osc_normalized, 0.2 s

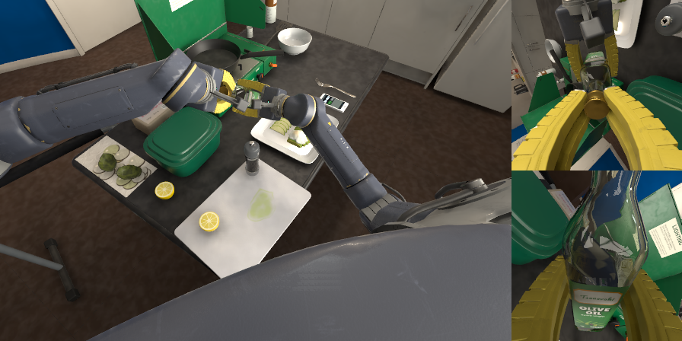R 692 -237 196, 82 52 -23, 50 -45 74, 60. L 601 -165 300, 54 -50 -67, -45 50 -74, 18. Camera 85 -28 732, 50 -22 -84, -40 -92 0

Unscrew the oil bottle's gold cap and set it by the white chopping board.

[0.000, 0.000, 0.000, 0.000, 0.000, 0.000, 0.11, -0.001, 0.002, 0.001, -0.355, 0.328, 0.429, 0.95]
